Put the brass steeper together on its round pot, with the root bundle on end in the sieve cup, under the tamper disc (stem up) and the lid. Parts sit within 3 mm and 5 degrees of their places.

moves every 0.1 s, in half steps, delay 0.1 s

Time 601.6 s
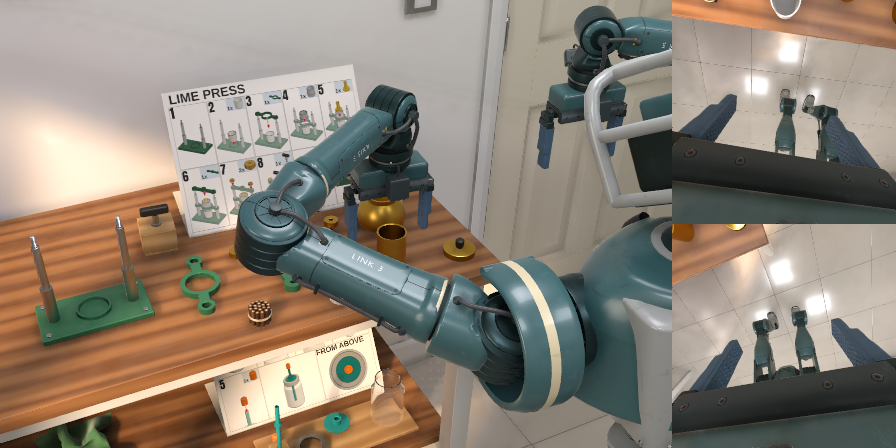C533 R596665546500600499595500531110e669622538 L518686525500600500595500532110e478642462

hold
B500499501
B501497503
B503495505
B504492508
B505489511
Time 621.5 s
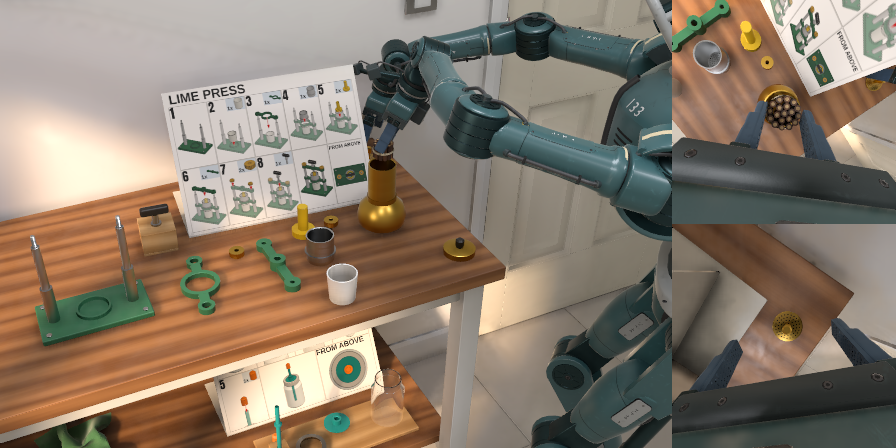C533 R516728686475596510536500593110e604663676 L522698619464592514537500593041e552645537

hold
L497508500
L497516500
L497522500
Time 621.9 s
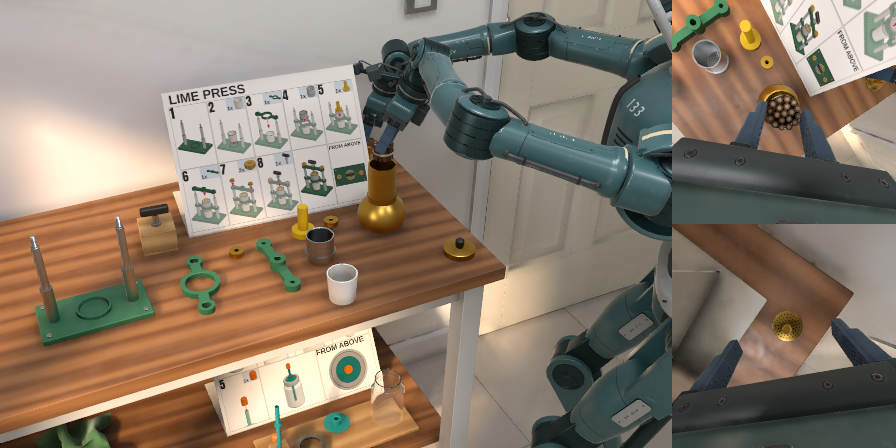C533 R516728686475596510536500593110e604663676 L522699620464592515537500593041e552645537

L500526500
L500528500
L500526500
L500520500
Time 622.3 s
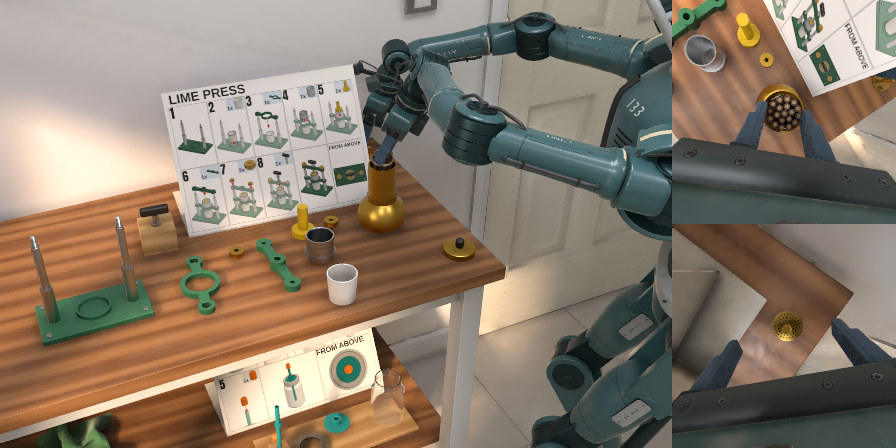C533 R516728686475596510536500593110e604663676 L521705620464592514537500593041e551648537

L500516500
L500510500
hold
hold
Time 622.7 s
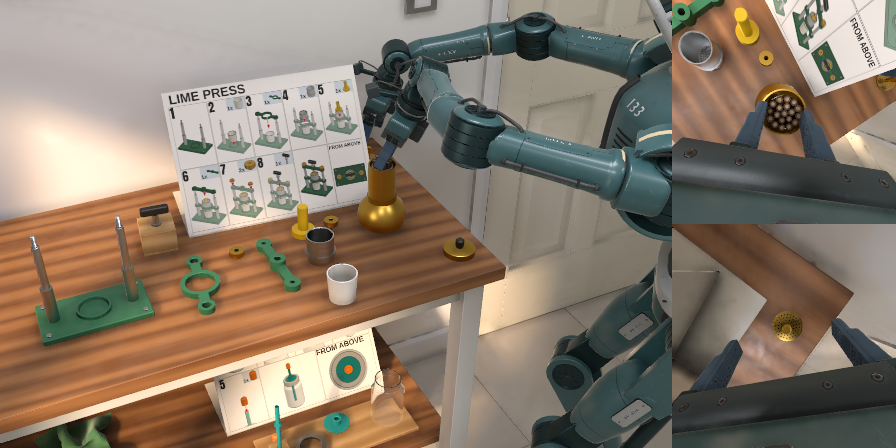C533 R516728686475596510536500593110e604663676 L521708620464592515537500593041e551649537

hold
L500498500500500500510
hold
hold
hold
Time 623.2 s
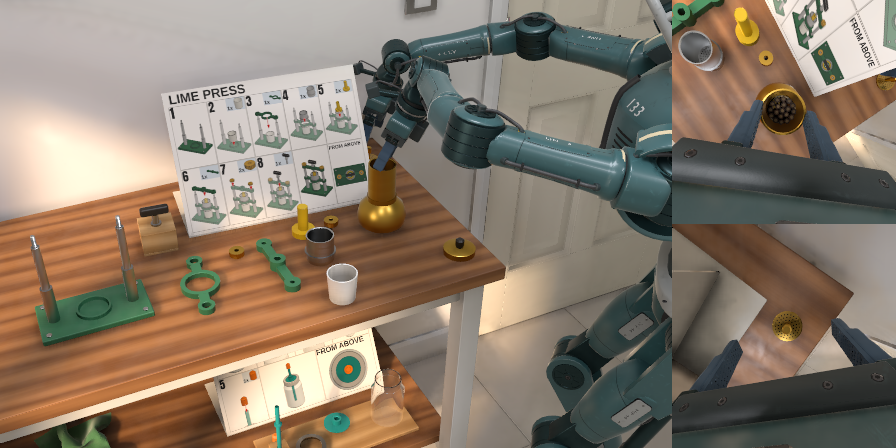C533 R516728686475596510536500593110e604663676 L521708620464592515537500593051e551649537

hold
hold
L500502500500500500460
L500502500500500500460
L500500500500500500460
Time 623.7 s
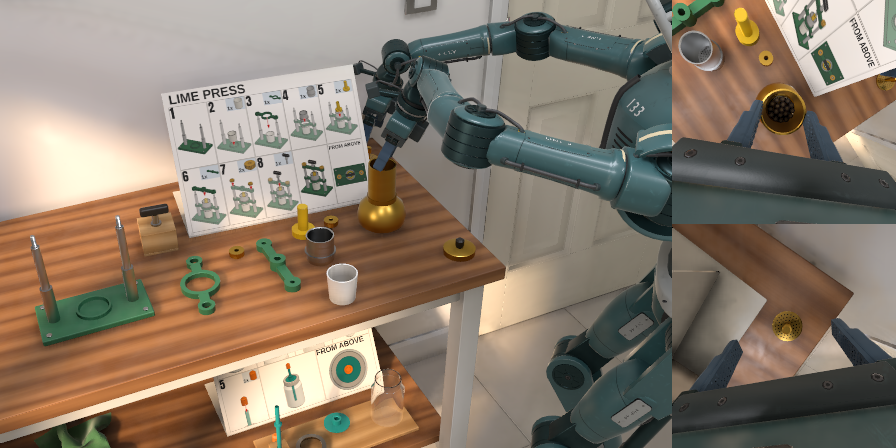C533 R516728686475596510536500593110e604663676 L521708620464592515537500593049e551649537

L500500500500500500460
hold
L500500500
hold
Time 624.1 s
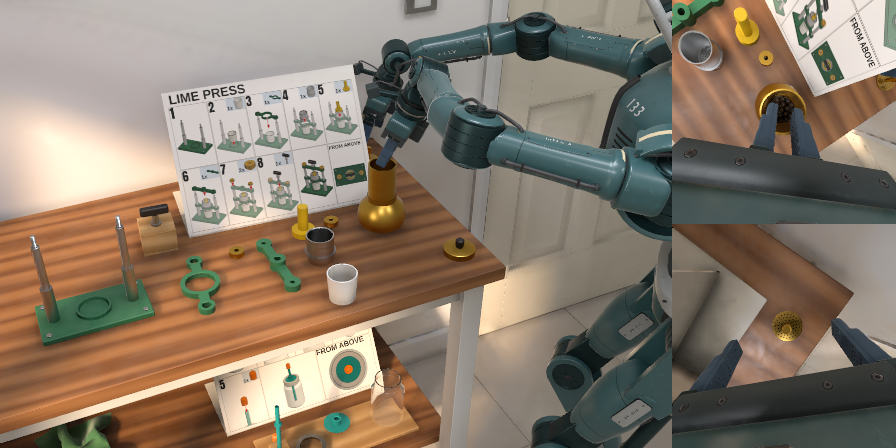C533 R516728686475596510536500593110e604663676 L521708620464592515537500593013e551649537

hold
L495504503
L487514507
L484524507
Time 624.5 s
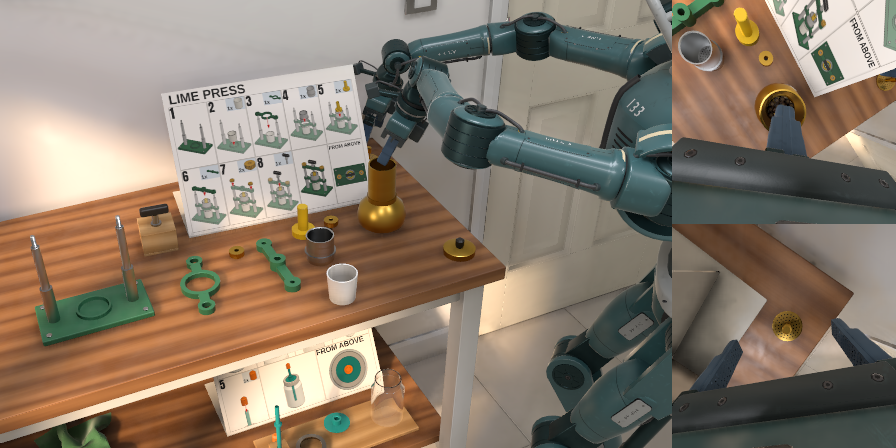C533 R516728686475596510536500593110e604663676 L521708620464592515537500593000e551650538

L491530505
L499530502
L500528500
L500524500
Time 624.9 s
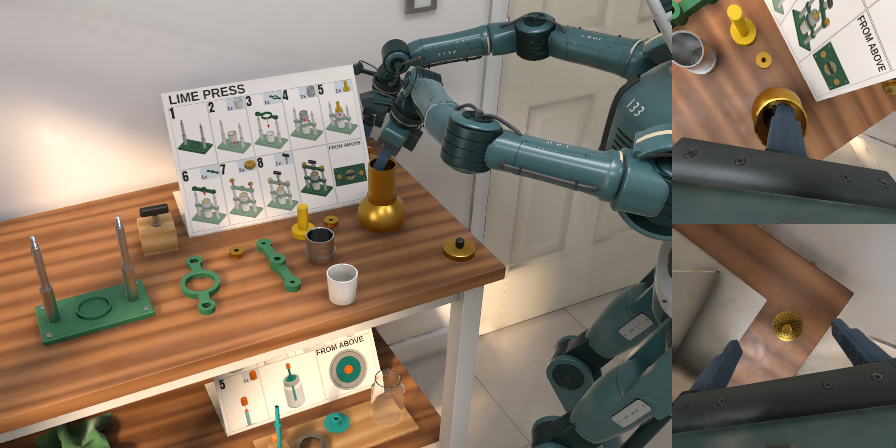C533 R516728686475596510536500593110e604663676 L519714621464592514537500593000e551653539

L500516500
L500508500
L500504497
L498504496
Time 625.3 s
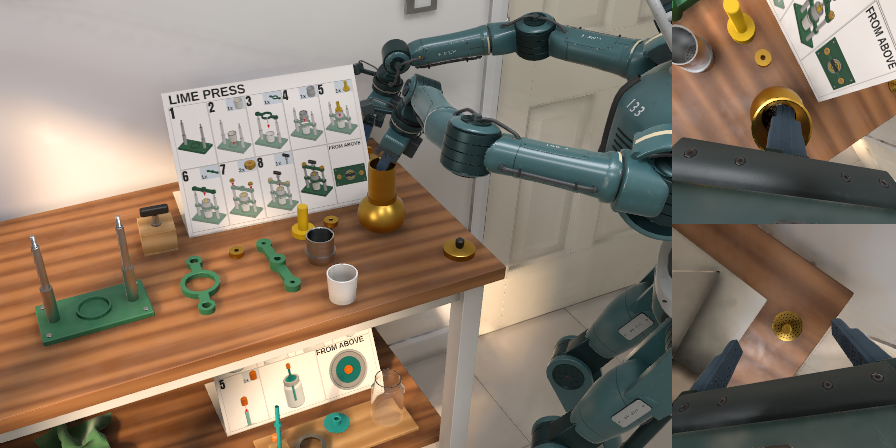C533 R516728686475596510536500593110e604663676 L519717621464592515537500593000e551655540

hold
L498504496
L498504496
L498500496
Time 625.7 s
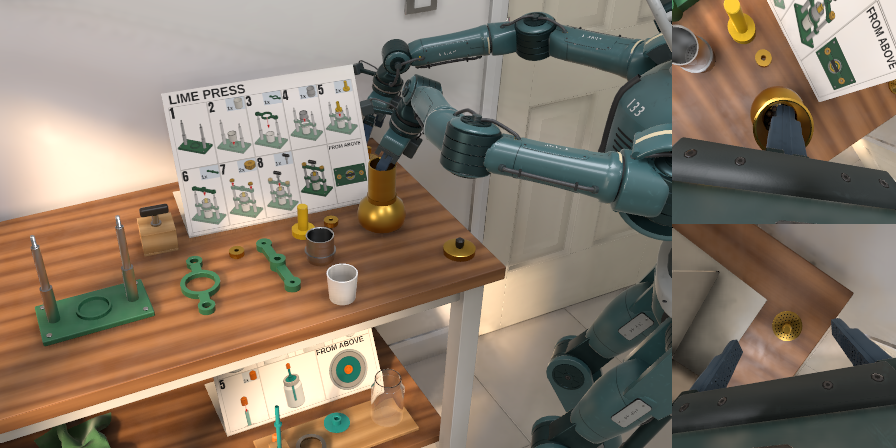C533 R517728686475596510536500593110e604663676 L519717621464592515537499593000e550655539

L498496499
L498482499
L500462500
L507456498e504470495
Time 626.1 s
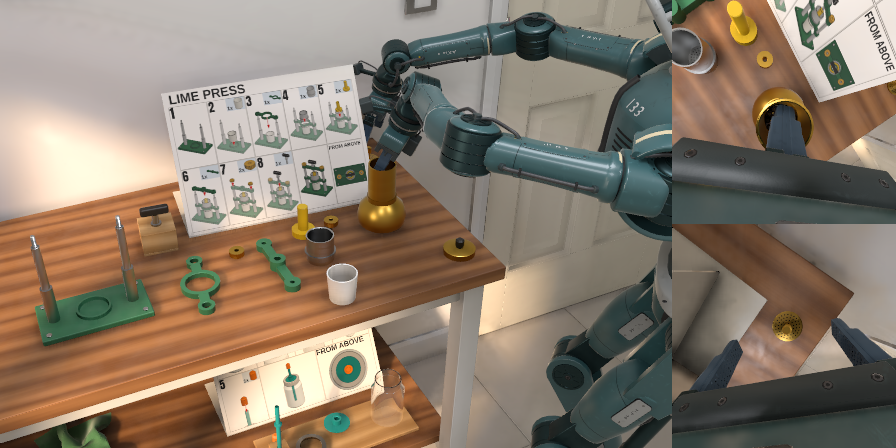C533 R516728686475596510536500593110e604663676 L518715620464592515537500593000e550654539

L518462497
L518476497
hold
hold
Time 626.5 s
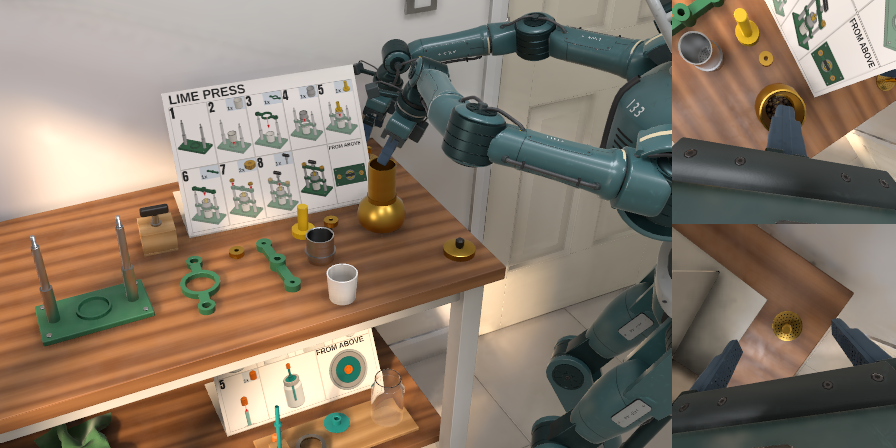C533 R516728686475596510536500593110e604663676 L521708620464592515537500593000e551649537

hold
L490510503
L483520505
L485528503
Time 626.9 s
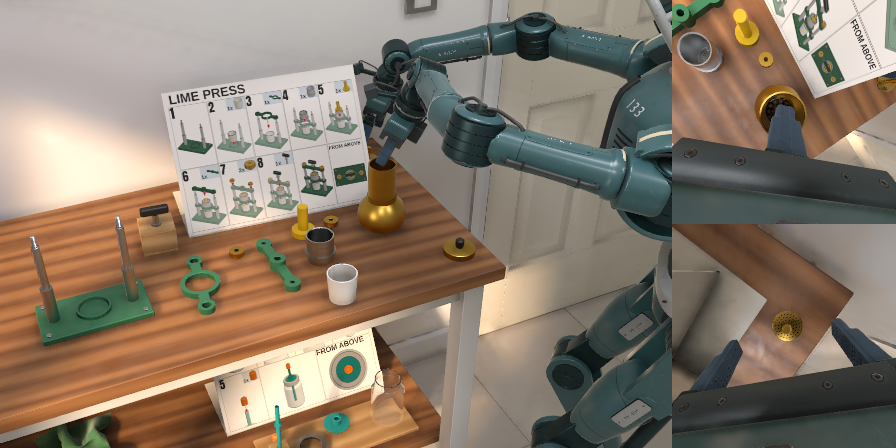C533 R516728686475596510536500593110e604663676 L520709620464592515537500593000e551649538

L493532502
L499530502
L500528500
L500520500
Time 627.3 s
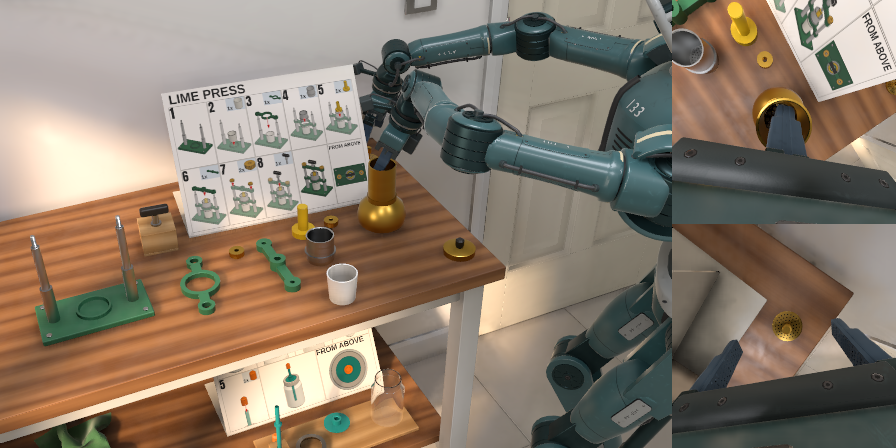C533 R516728686475596510536500593110e604663676 L519716620464592514537500593000e551653539

L500510500
L502504501
L500504503
hold
L502504504
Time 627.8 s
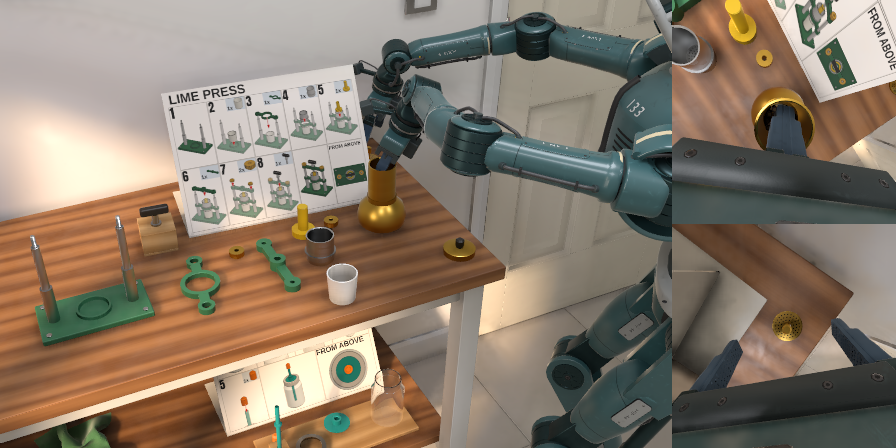C533 R516728686475596510536500593110e604663676 L519717620464592515536500593000e551654539

hold
L500504503
L499498502
L500490500
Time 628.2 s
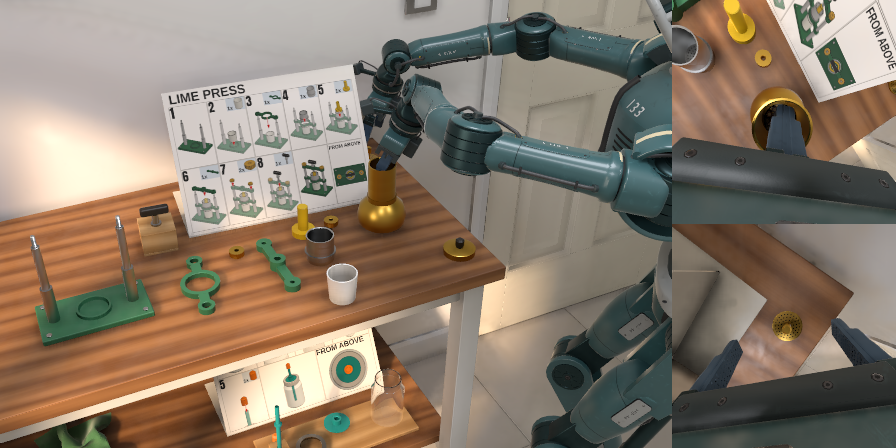C533 R516728686475596510536500593110e604663676 L519717621464592515536500593000e551654540

L500472500
L503458500
L511458493
L517470488
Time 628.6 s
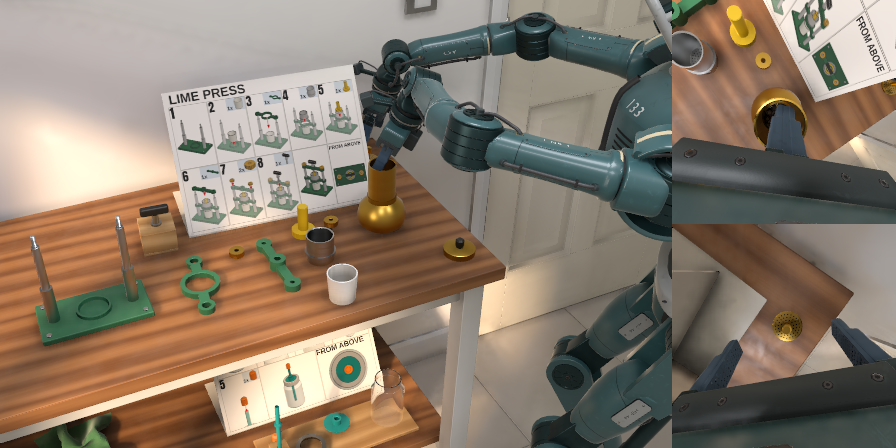C533 R516728686475596510536500593110e604663676 L519712621464592515537499593000e551651539

L513482493
hold
hold
hold
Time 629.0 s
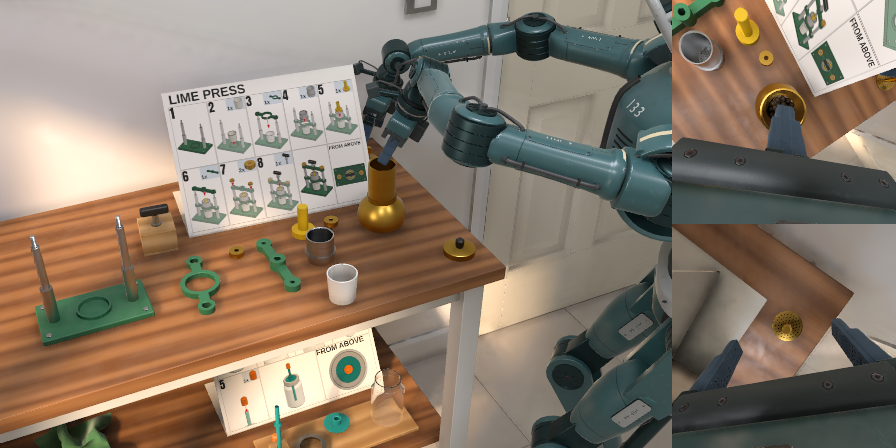C533 R516728686475596510536500593110e604663676 L522708620464592515537500593000e551649537

L491510505
L483520509
L485528506
L493532502
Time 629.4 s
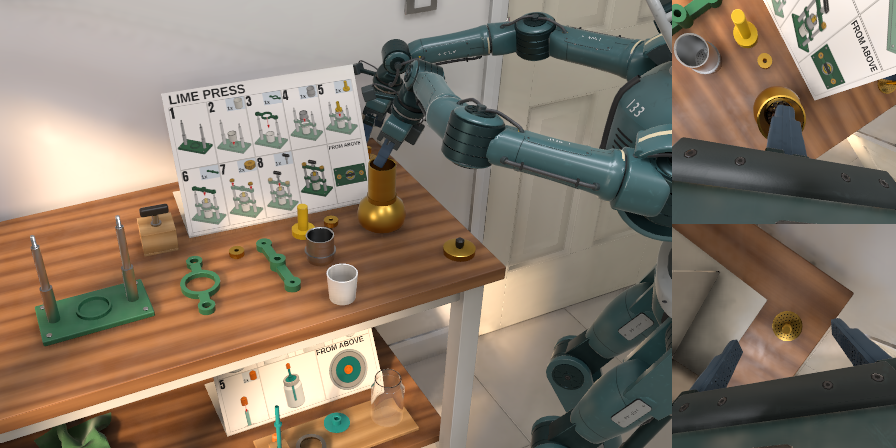C533 R516728686475596510536500593110e604663676 L519711621464592514536500593000e551650539

L499530502
L500528500
L500520500
L500512500
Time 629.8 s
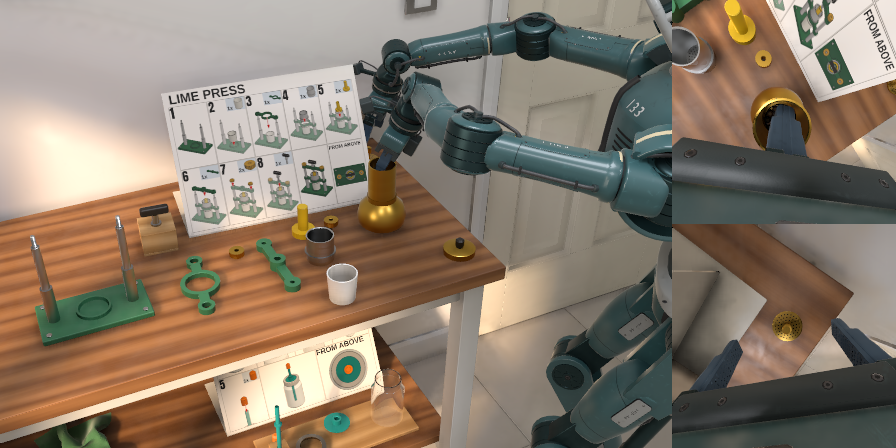C533 R516728686475596510536500593110e604663676 L519717621464592514537500593000e551654540

hold
L498504499
L498504496
hold
hold
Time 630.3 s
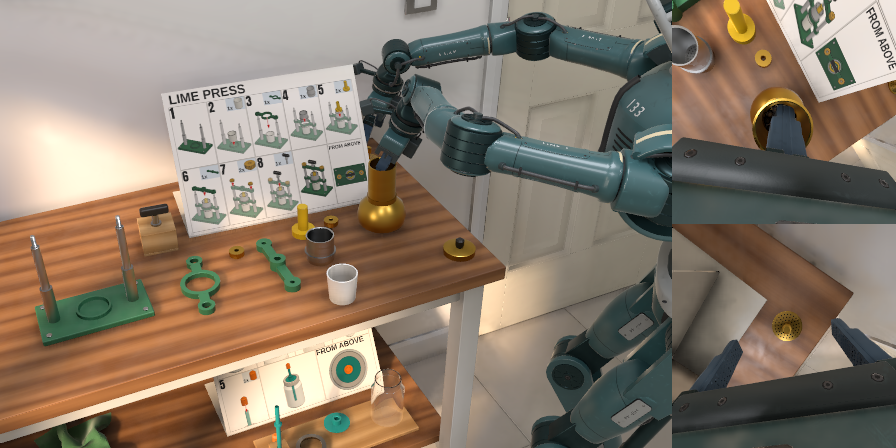C533 R517728686475596510536500593110e604663676 L519717621464592515537499593000e551654539

hold
L498498499
L498490499
L498472499
L503458500
L512458497
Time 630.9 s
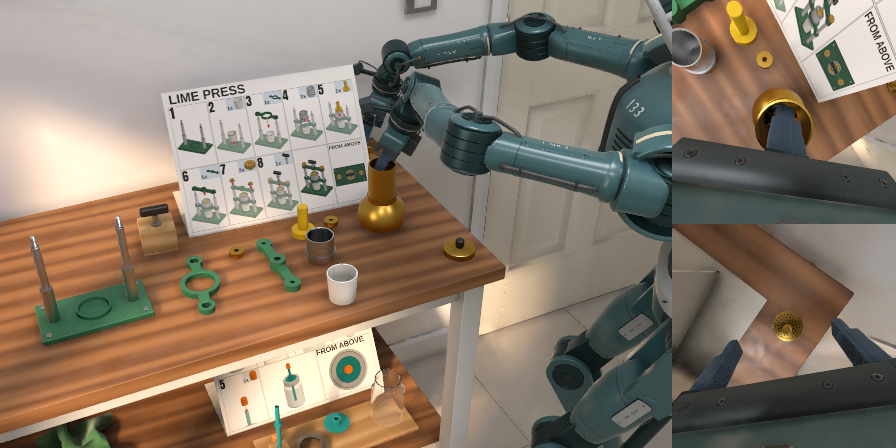C533 R516728686475596510536500593110e604663676 L518715620464592515536500593000e551653539

L521468493
L514482496
hold
L500500500
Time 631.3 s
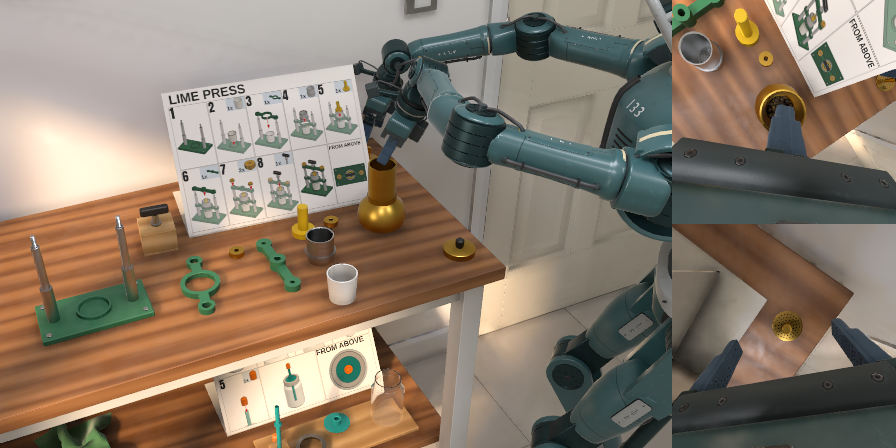C533 R516728686475596510536500593110e604663676 L521708620464592515537500593000e551649537

hold
R500500500502500501460 L502496501
R500500500502500501460 L501478498496500492500
R500500500500500500460 L500458497492500481500
R500500500500500500460 L500454497488500473500
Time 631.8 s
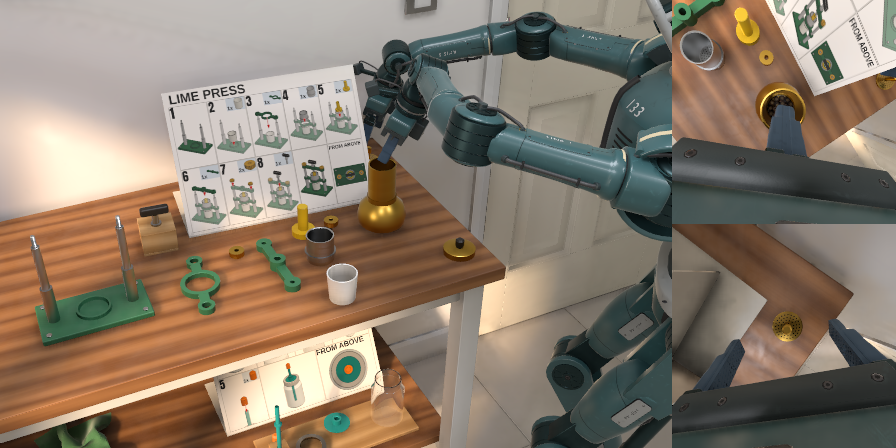C533 R516728686474596510536500593100e605663677 L522706619466593514537500593000e551648538

R500500500500500500460 L500456497488502470500
R500500500500502500465 L497460498490502471500
L495462496490500477500
L498478499493500487500
